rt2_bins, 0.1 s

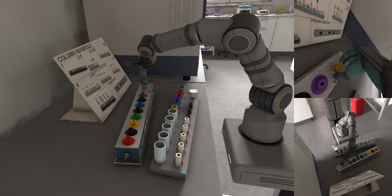R 531 -133 93, 0 0 -100, 30 -95 -1, 37, tips 12 14 105, 20 63 106, 5 64 106. Base. Camera 333 674 431, 20 -87 -44, -98 -21 -4

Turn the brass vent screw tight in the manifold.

0 128 128 128 128 129 166 141 128 128 128 128 128 128 128 128 128 128 128 128
